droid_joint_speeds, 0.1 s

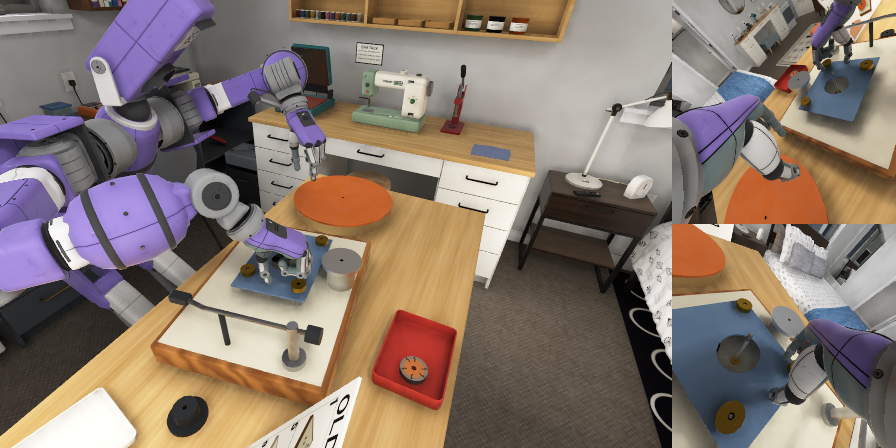R joints 126 63 -87 112 78 -63 29, 542 -199 969, 0 0 -100, 91 42 0, 32, tips 15 14 124, 15 79 125, 6 44 74, -10 40 66. L joints 142 49 -88 119 87 -69 39, 486 79 1052, 0 0 -100, -82 57 0, 32, tips 16 -14 124, 15 -79 126, 6 -44 74, -10 -40 66. Torso joints 354. Base. Camera 741 -649 1423, -19 80 -56, 97 25 3

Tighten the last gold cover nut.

[-0.03, 0.01, 0.02, -0.16, 0.04, 0.05, -0.20, 0.67, 0.000, 0.000, 0.000, 0.000, 0.000, 0.000, 0.000, 0.000, 0.000, 0.000, 0.000, 0.000, 0.00, 0.01, 0.00, 0.00, 0.00, 0.00, -0.01, 0.66, 0.000, 0.000, 0.000, 0.000, 0.000, 0.000, 0.000, 0.000, 0.000, 0.000, 0.000, 0.000, 0.000, 0.000, 0.000, 0.00]
